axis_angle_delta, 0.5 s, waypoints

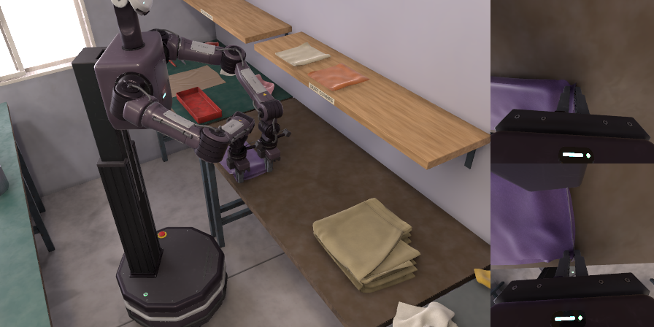R 378 -28 13, -3 8 -100, 48 -87 -9, 9. L 494 39 13, -5 7 -100, 48 -87 -9, 9. Base. Camera 561 -1494 1176, -8 80 -59, 100 6 -7

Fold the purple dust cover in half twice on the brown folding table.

right position: -0.5 0.6 -0.2; rotation: -0.74 -0.37 0.56 0.7; gripper: 0.6
left position: -0.3 0.6 -0.2; rotation: -0.91 -0.40 -0.12 0.9; gripper: 0.6
base: 0.0 0.0 0.0
